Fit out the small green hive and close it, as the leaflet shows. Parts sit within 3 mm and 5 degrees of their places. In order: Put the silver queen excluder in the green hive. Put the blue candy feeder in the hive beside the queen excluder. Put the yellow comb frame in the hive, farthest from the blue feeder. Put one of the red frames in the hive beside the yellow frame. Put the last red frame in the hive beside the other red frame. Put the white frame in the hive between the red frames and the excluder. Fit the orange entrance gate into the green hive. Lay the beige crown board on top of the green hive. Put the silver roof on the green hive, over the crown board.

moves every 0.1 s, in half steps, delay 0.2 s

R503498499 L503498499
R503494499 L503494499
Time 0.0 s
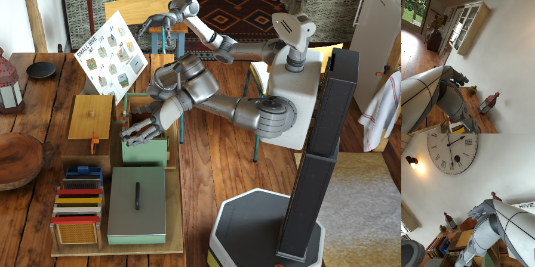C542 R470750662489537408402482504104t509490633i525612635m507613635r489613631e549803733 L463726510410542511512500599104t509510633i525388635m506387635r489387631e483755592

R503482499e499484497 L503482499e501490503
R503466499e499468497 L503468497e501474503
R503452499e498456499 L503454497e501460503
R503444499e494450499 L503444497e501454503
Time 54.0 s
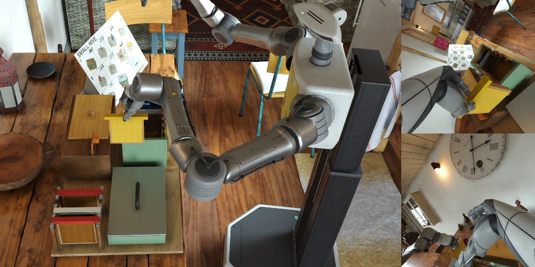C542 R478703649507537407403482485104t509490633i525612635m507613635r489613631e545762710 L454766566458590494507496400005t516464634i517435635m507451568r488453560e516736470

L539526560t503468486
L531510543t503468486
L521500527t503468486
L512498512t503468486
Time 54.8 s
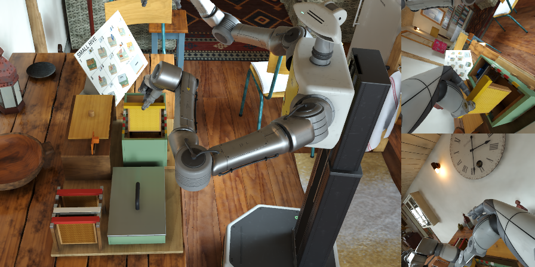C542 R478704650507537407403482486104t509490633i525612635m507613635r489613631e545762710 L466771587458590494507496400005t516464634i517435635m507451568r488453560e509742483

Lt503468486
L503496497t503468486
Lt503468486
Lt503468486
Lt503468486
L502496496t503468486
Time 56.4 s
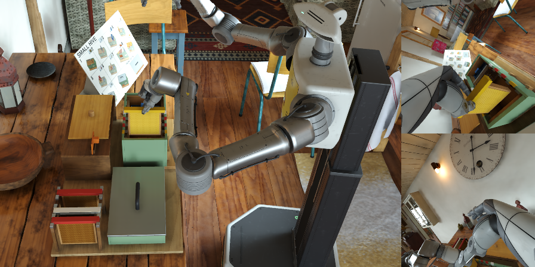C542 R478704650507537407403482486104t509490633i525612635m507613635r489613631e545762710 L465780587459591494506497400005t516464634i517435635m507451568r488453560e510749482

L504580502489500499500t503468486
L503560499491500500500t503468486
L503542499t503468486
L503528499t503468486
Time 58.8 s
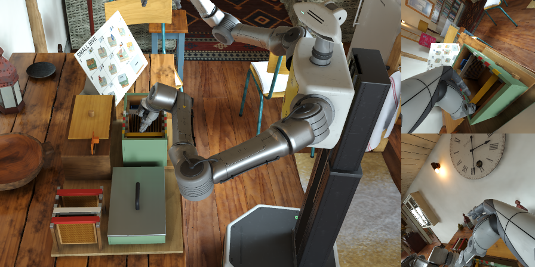C542 R478704650507537407403482486104t509490633i525612635m507613635r489613631e545762710 L461793580459590486506488401012t515468634i517430636m507451571r489455564e512751479

L436498400506500501500m499501505r500502504e530482448
L436498400506500501500m500500505e525484459
L438498401506498501500m500500502e522486466
L438498401506498501500m500499501r500500501
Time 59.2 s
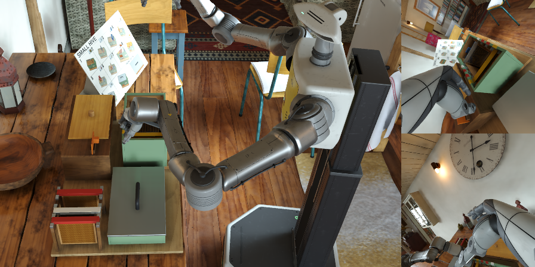C542 R478704649507537407403482486104t509490633i525612635m507613635r489613631e545762710 L447791560459591491506493400010t515468634i517430636m507454578r489457570e519747467

L438498401506500501500m500499501
L438500401506500501500
L436498400506498501500
L437502403504498500500
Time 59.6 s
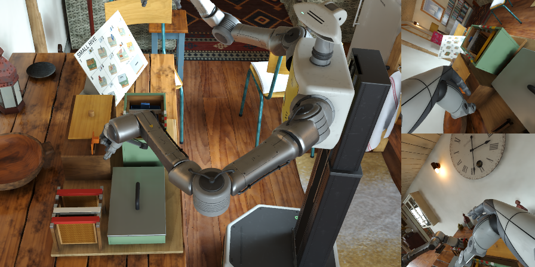C542 R478704649507537407403482486104t509490633i525612635m507613635r489613631e545762710 L434792539460591496506498400011t515468635i517430636m507453580r489457571e523745462

L440508404504500500500
L452522423504500502500
L472544452
L488546479
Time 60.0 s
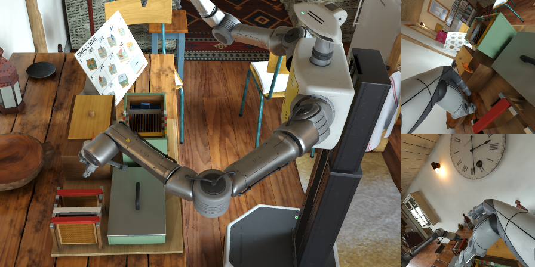C542 R478704649507537407403482486104t509490633i525612635m507613635r489613631e545762710 L421793519460592500507503400011t515468635i517430636m507453580r489457571e521747464

L498524495
L502504501500500500500
hold
hold
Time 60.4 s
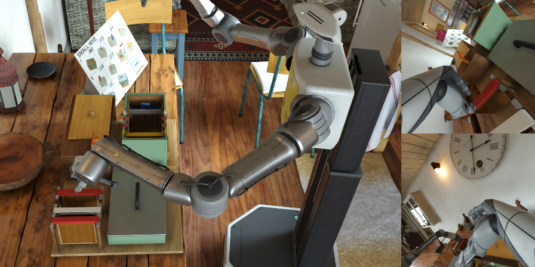C542 R478704649507537407403482486104t509490633i525612635m507613635r489613631e545762710 L418800515459591500507503400011t515468635i517430636m507453580r489457571e521750466

hold
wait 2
L504498502
hold
hold
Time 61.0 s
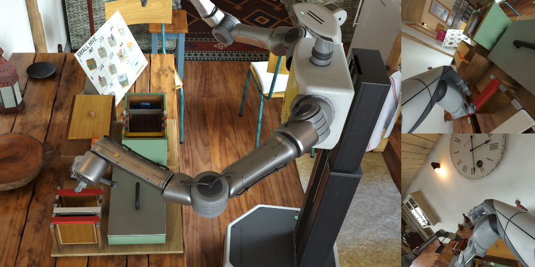C542 R478704649507537407403482486104t509490633i525612635m507613635r489613631e545762710 L418800515460592501507503400011t515468635i517430636m507453580r489457571e521750466

hold
L503512503e493504510
L502526505499498502500e496510509
L502528505e495514511
L502524501e495514511
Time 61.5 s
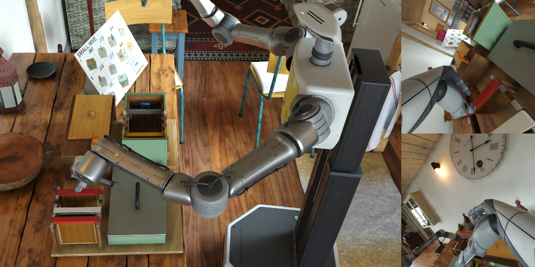C542 R478704649507537407403482486104t509490633i525612635m507613635r489613631e545762710 L418801515460592500507503400011t515468635i517430636m507453580r489457571e521750466

L503522499
L504522500
hold
L502502501
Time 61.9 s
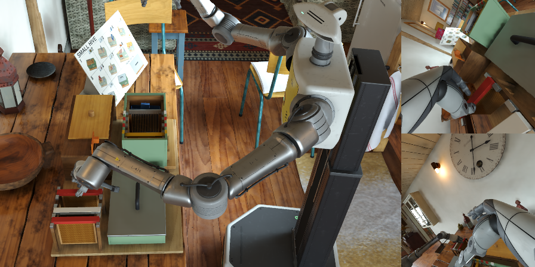C542 R478704649507537407403482486104t509490633i525612635m507613635r489613631e545762710 L418808515459591500507503400011t515468635i517430636m507453580r489457571e521753467

hold
hold
Lt501497500i500502500
Lt501494500i500505500
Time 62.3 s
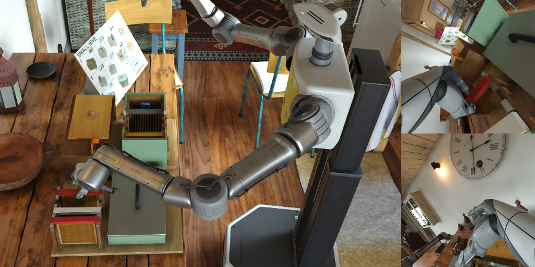C542 R478704649507537407403482486104t509490633i525612635m507613635r489613631e545762710 L417809516459591500507503400011t515468635i517430636m507453580r489457571e521754467

Lt500499500i500506500
Li500506500
Lt501491498i501507498
Lt503476493i503518493m500500497r500499497
Lt504465486i505528486r500500497
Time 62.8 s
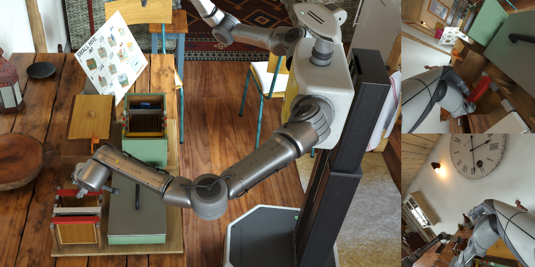C542 R478704649507537407403482486104t509490633i525612635m507613635r489613631e545762710 L417809516459591500507503400009t515468635i517434636m507453580r489457571e521754467

Lt504464484i506531484m500500496r500500497
L504496502t505464484i506532484m500500497r500500497
L504482502t504465485m500500497r500500497
L504460502t504465484m500500497r500500497
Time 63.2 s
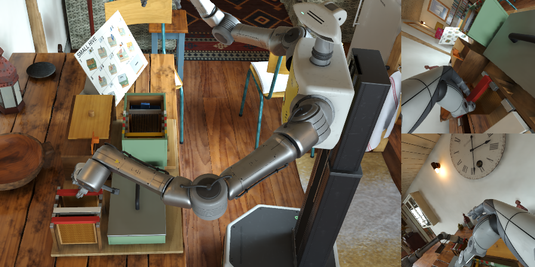C542 R478704649507537407403482486104t509490633i525612635m507613635r489613631e545762710 L417809515459591500508503400005t516465634i518435636m507452576r489457568e521754467

L504434502t504465484m500500497r500499497
L503416499t504465484m500500497r500499497
L503398499t504465485m500500497r500499497
L502390501t504465485m500500497e490444502
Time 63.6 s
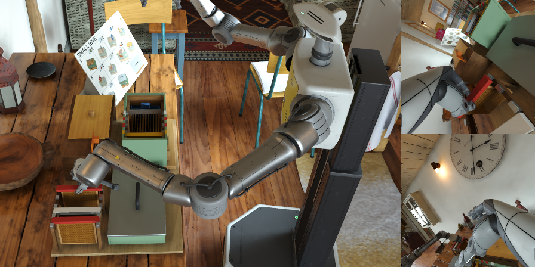C542 R478704649507537407403482486104t509490633i525612635m507613635r489613631e545762710 L418802516459591500507503400005t516465634i517435635m507452573r489456564e521751466

L502386501t504465484m500500497r500499498
L503390503t504465484m500499497
L508404510t504465484r500498499
L517426521t504465484
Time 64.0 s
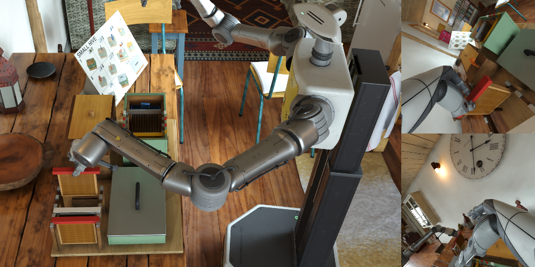C542 R478704649507537407403482486104t509490633i525612635m507613635r489613631e545762710 L417778516459591500507503400005t516465634i517435635m507452569r489455561e520737464

L525458536t504465485
L532482550t504465485
L542498567t504465485e501498498
L551500581t504465485e498496499
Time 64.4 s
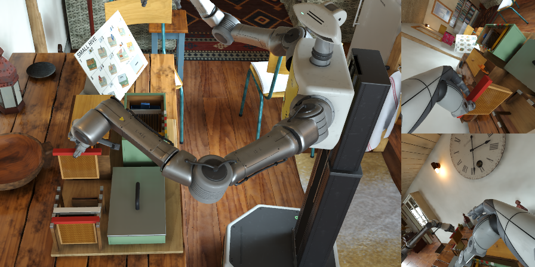C542 R478704649507537407403482485104t509490633i525612635m507613635r489613631e545762710 L421765521459591500507503400005t516465634i517435635m507451568r489453560e520733464

L556498589t504465485e495500502
L559500593t504465484e491504509
L560500596t504465484e486504516
L560500596t504465485e481504522
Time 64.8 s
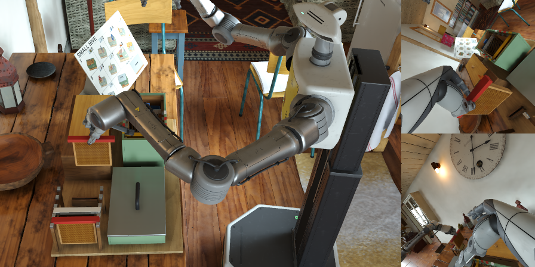C542 R478704649507537407403482485104t509490633i525612635m507613635r489613631e545762710 L429765536459591499508503400005t516465635i517435635m507451568r489453560e521732463

L560498596t504465485
L560498596t504465485
L560500596t504465485
L559500593t504465485
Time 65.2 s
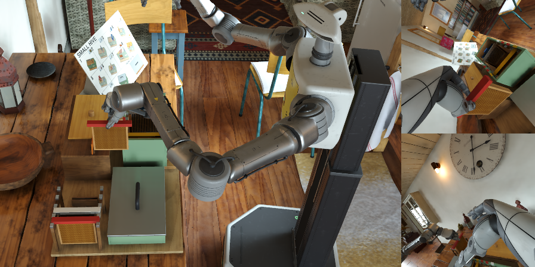C542 R478704649507537407403482485104t509490633i525612635m507613635r489613631e545762710 L441765556459591499508503400005t516465635i517435635m507451568r489453560e518733466

L559502593t504465485
L559506593t504465485
L554522584t504465485
L547534574t503465485
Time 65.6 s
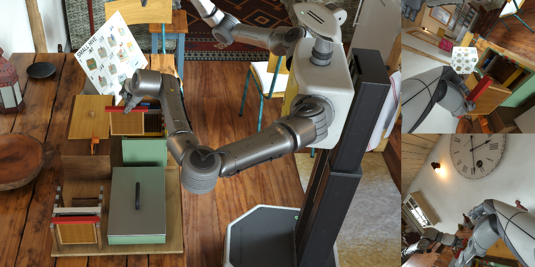C542 R478704649507537407403482485104t509490633i525612635m507613635r489613631e545762710 L454766579459591499508503400005t516465635i517435635m507451568r489453560e511736477

L540528558t503465485
L531512543t503465485
L520500524t503465485
L512498512t503465485
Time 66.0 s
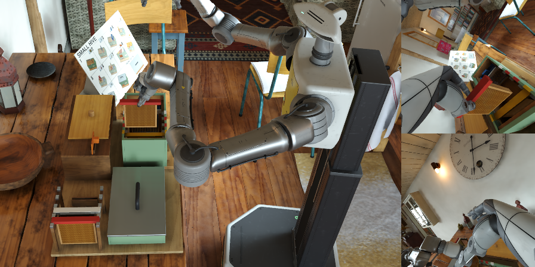C542 R478704650507537407403482486104t509490633i525612635m507613635r489613631e545762710 L463772593459591499508503400005t516465635i517435635m507451568r489453560e507741486

L505498502t503465485
Lt503465485
L501498498t503465485
Lt503465485
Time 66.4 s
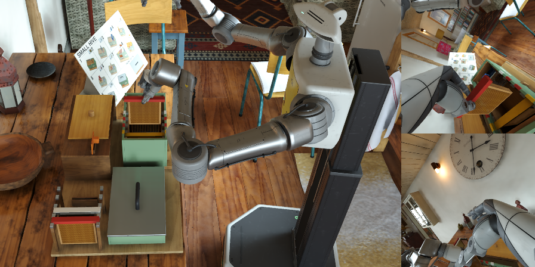C542 R478704650507537407403482486104t509490633i525612635m507613635r489613631e545762710 L465772596459591500508503400005t516465635i517435635m507451568r489453560e507741488

Lt503465485
Lt503465485
Lt503465485
Lt503465485
L502498496t503465485
L502498495t503465485
Lt503465485
Lt503465485
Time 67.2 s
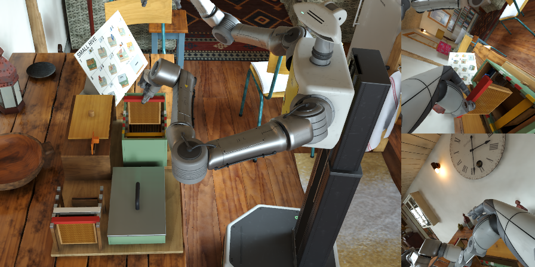C542 R478704650507537407403482486104t509490633i525612635m507613635r489613631e545762710 L464772596459591500508503400005t516465635i517435635m507451568r489453560e507741488

Lt503465485
Lt503465485
L503512499t503465485
L501534498499500497500t503465485e500518504
L501560498t503465485e504534502
L501576498t503465485e507546499
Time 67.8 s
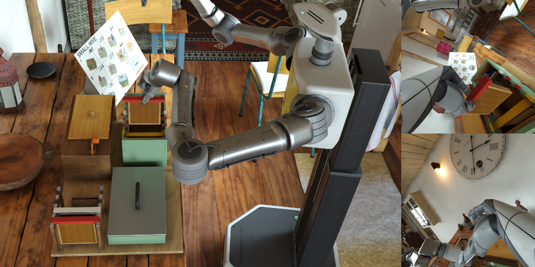C542 R478704650507537407403482486104t509490633i525612635m507613635r489613631e545762710 L465774596459591499508503400005t516465635i517435635m507451568r489453560e507743488

L503588499t503465485
L503588499t503465485
L503580497t503465485
L503562497t503465485
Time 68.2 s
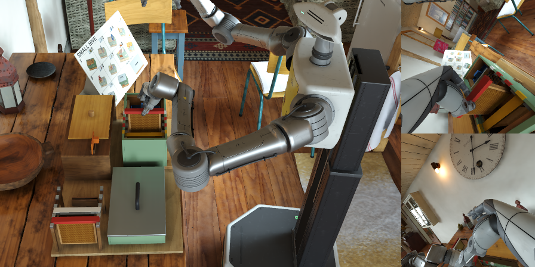C542 R478704650507537407403482486104t509490633i525612635m507613635r489613631e545762710 L464790596460592499508502400005t516465635i517435635m507451568r489453560e509754488

L503542497t503465485
L503528499t503465485
L503524499t503465485
L501522498t503465485
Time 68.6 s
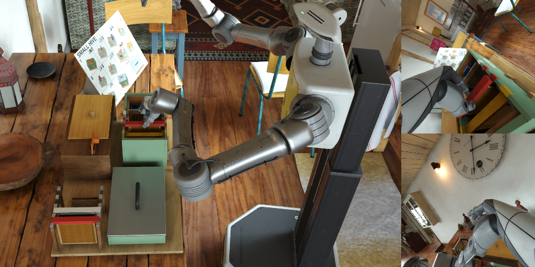C542 R478704650507537407403482486104t509490633i525612635m507613635r489613631e545762710 L464803596460592499508502400005t516465635i517435635m507451568r489453560e511761488

L503518499t503465485
L503508497t503465485
Lt503465485
Lt502465485
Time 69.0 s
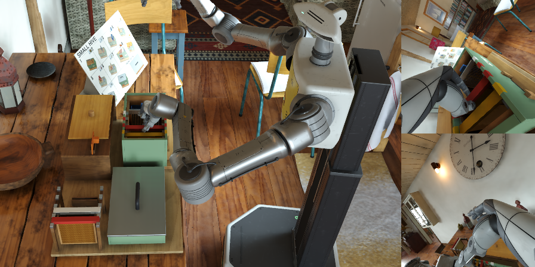C542 R478704650507537407403482486104t509490633i525612635m507613635r489613631e545762710 L464807596460592499508502400005t516465635i517435635m507451568r489453560e511764488

Lt502465485
Lt501482494i503518494
Lt500499500i500501500
Lt500501500i500499500
L503498499
Lt500500499i500500499
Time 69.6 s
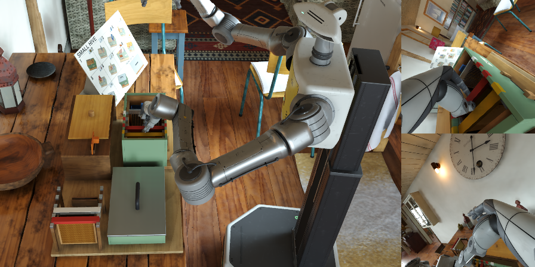C542 R478704650507537407403482486104t509490633i525612635m507613635r489613631e545762710 L464807596460592499508502400008t516466635i517434636m507451568r489453560e511763488

Lt500501499
Lt499504500i499497500
Lt499505500i499497500
L502480496t499505500
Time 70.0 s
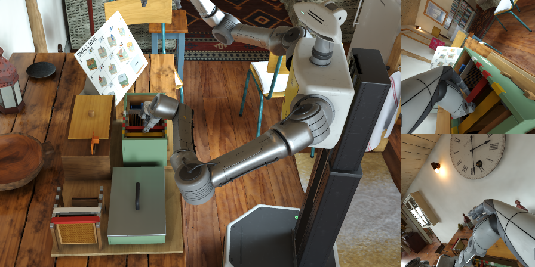C542 R478704650507537407403482486104t509490633i525612635m507613635r489613631e545762710 L464807596460592499508502400010t516467634i516432635m507451567r489453560e511763488

L501448494t499506501i500500499
L495428478i500501500m500500501r500501501
L481426450t500499500m500501505r500502505
L470446422501500503500m500501504r500503507
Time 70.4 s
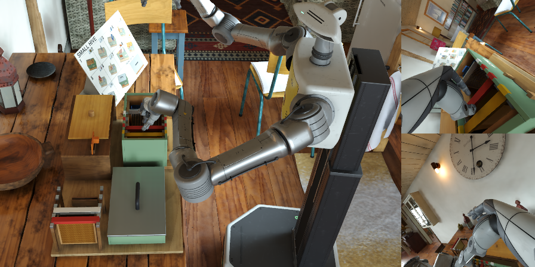C542 R478704650507537407403482486104t509490633i525612635m507613635r489613631e545762710 L464799595460592499508502400016t515473635i516430635m507451568r489453561e510758486

L463472404t501496500m499501508r500502507
L459492393m499500505r500501505
L458498390500500500500m500499504r500500504
L457498392499500502500m500500502
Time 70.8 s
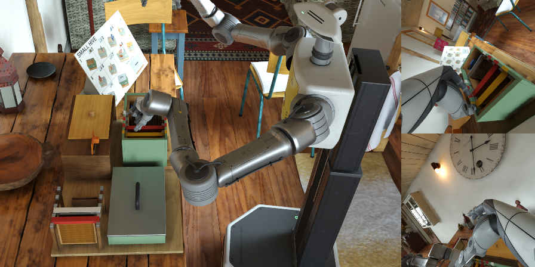C542 R478704650507537407403482486104t509490633i525612635m507613635r489613631e545762710 L458792579459591500507503400012t515470634i516430636m507453574r489456568e514751476

L459498393m500500502
L459498393499500502500m500500502
L459500393m500500502
L457500392m500500502e525474470
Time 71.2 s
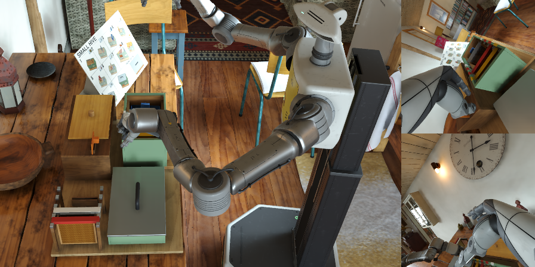C542 R478704649507537407403482486104t509490633i525612635m507613635r489613631e545762710 L447792554458591500507503400011t515469635i516430636m507453578r489456571e524743461

L456498394499498502500
L458496395m500500501
L460498396499500502500
L459498393
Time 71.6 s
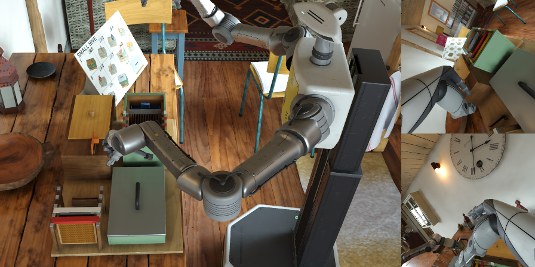C542 R478704649507537407403482486104t509490633i525612635m507613635r489613631e545762710 L438792532457590500507503400011t515469635i516430636m507453580r489456571e529739454

L459500393499500502500
L458498395
L458498395499498502500e495506506
L460502396e484508515
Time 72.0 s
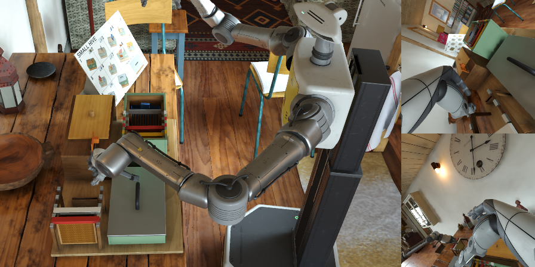C542 R478704649507537407403482486104t509490633i525612635m507613635r489613631e545762710 L429792509456590500507504400011t515469635i516430636m507453580r489456571e532740452

L460506396499500502500e478514523
L468524417e476520529
L481546450e479526526
L493544481
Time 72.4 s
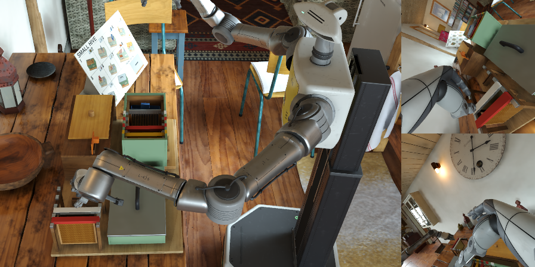C542 R478703649507537407403482486104t509490633i525612635m507613635r489613631e546762710 L421793490455589501507504400011t515469635i516430636m507453580r489456571e530741454

L500524496
hold
L504498502
hold
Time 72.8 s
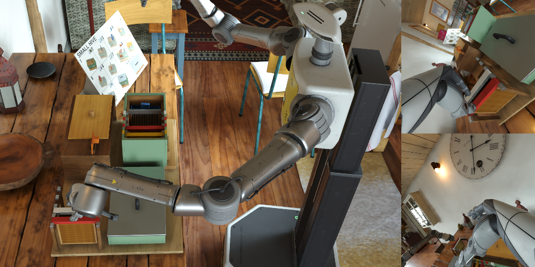C542 R478704649507537407403482486104t509490633i525612635m507613635r489613631e545762710 L420800486455589500507504400011t515469635i516430636m507453580r489456571e527745457

hold
L502498501499500502500
hold
L504504502
L505518504
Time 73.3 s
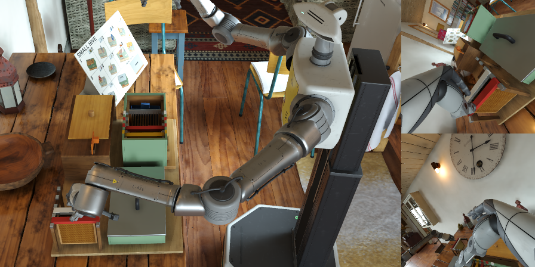C542 R478704649507537407403482486104t509490633i525612635m507613635r489613631e545762710 L419801486455589500507503400011t515469635i516430636m507453580r489456571e528745457

L504526506499498502500
L503526503
L502522501
L502522501
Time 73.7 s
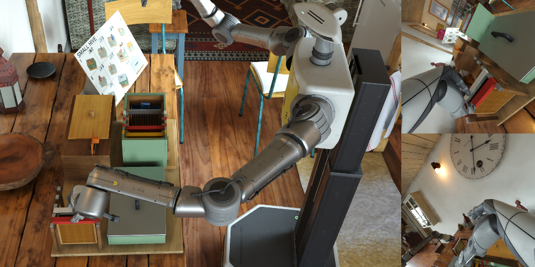C542 R478704649507537407403482486104t509490633i525612635m507613635r489613631e545762710 L420805487454589499508503400011t515469635i516430636m507453580r489456571e528748457

L502516501
L504506502
hold
Li500499500
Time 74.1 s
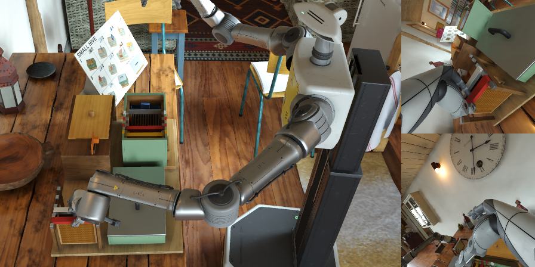C542 R478704649507537407403482486104t509490633i525612635m507613635r489613631e545762710 L419809487454589499508503400011t515469635i516431636m507453580r489456571e528750458

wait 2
Li500498500
L502496505
hold
L502498505
Li499496501
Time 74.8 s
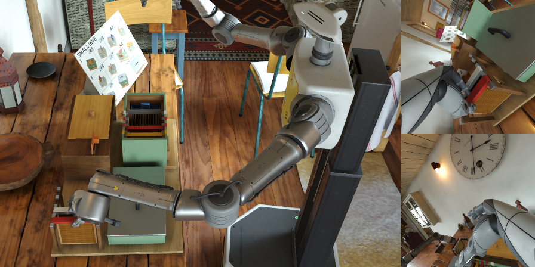C542 R478704649507537407403482485104t509490633i525612635m507613635r489613631e545762710 L420809487454589499508503400010t515469635i517432635m507453580r489456571e528750458

L503498503
Lt500497500i499496501
Lt501494500i500501501
Lt501493500i500503501
Lt500498499i500504500
Lt501496499i500502500
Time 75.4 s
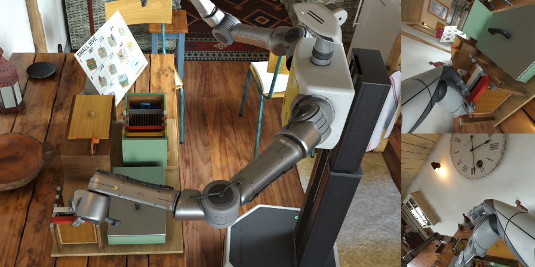C542 R478704649507537407403482485104t509490633i525612635m507613635r489613631e545762710 L420809487454589499508503400008t516467635i517433636m507453580r489456571e528750458

Lt502484495i502511496m500500499r500500499
Lt503471490i504522491m500500497r500500497
Lt505461483i506532484m500500496
L504496502t505463484r500500497
L504484502t505463484m500500497r500500497
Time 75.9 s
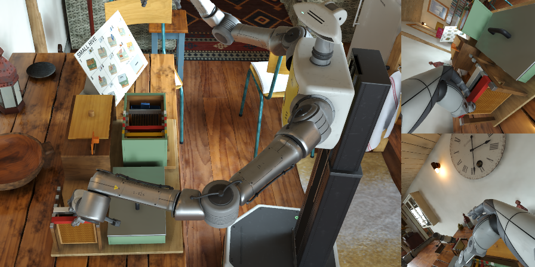C542 R478704649507537407403482486104t509490633i525612635m507613635r489613631e545762710 L419809487454589499508503400006t516466635i517436635m507453578r489456569e528750458

L503466503t504464484m500500497r500500497
L503438503t504464484m500500497r500499497
L504418502t504464484m500500497r500499497e495460498
L504402500t504464484m500500497r500499497e495454498
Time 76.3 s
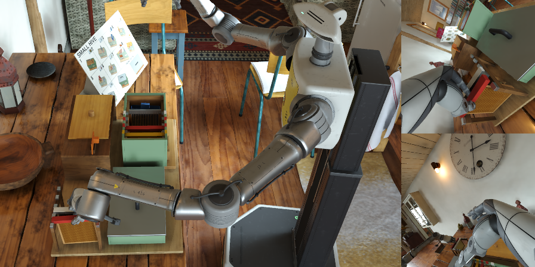C542 R478704649507537407403482486104t509490633i525612635m507613635r489613631e545762710 L419806487454589499508503400005t516465635i518435635m507453574r489456566e528749457

L502392501t504464484m500500497r500499497e493448501
L502388501t504464484m500500497
L504390502t505464484m500499497r500499498
L507402510t505464484
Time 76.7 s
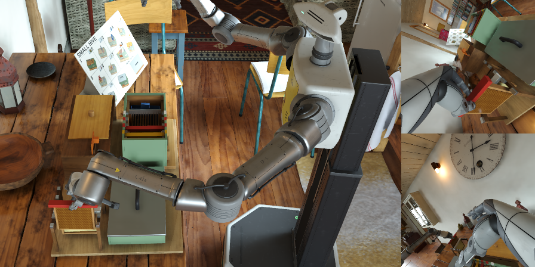C542 R478703649507537407403482486104t509490633i525612635m507613635r489613631e545762710 L419787487454589499508503400005t516465635i518435635m507452571r489455562e529739455

L511420520t505464484
L516448536t505464484
L522476552t505464484e501486498
L527494570t505464484
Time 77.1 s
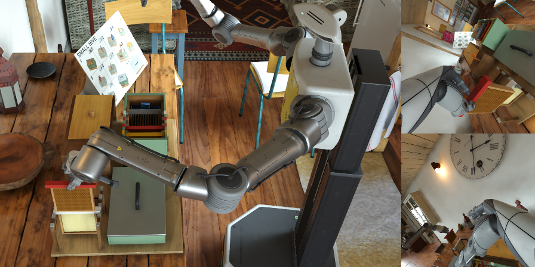C542 R478704649507537407403482485104t509490633i525612635m507613635r489613631e545762710 L421766490454589499508503400005t516465635i518435635m507451568r489454560e529729454

L534498584t505464484
L540502595t505464484
L542498601t505464484
L543498603t505464484e489496510
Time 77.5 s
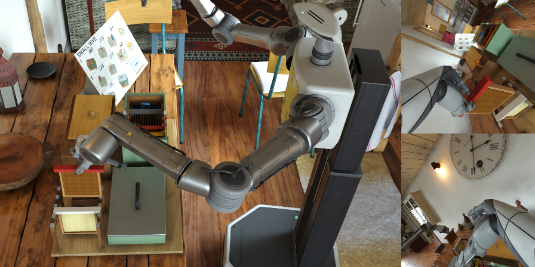C542 R478704649507537407403482485104t509490633i525612635m507613635r489613631e546762710 L426765505454589498508503400005t516465635i518435635m507451568r489454560e531728453

L543498603t505464484e484492515
L541500602t505464484
L541500602t505464484
L541500602t505464484
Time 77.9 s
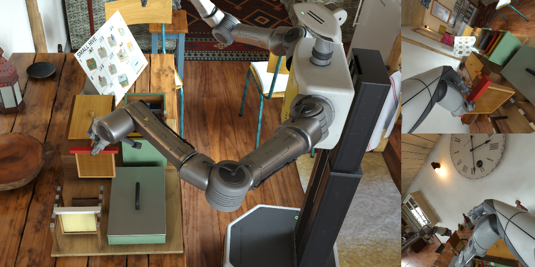C542 R478704649507537407403482485104t509490633i525612635m507613635r489613631e545762710 L433765524454589498508502400005t516465635i518435635m507451568r489454560e530727454

L543498603t505464484
L543498603t505464484
L544500601t506464484e462504544
L541498602t506464484
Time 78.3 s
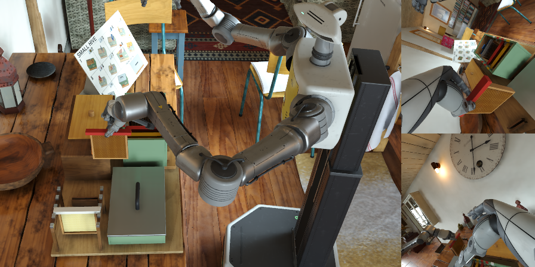C542 R478704649507537407403482485104t509490633i525612635m507613635r489613631e545762710 L442765548454589498508503400005t516465635i518435635m507451568r489454560e523728461

L541498602t506464484
L542500601t506464484
L542500601t506464484
L542500601t506464484
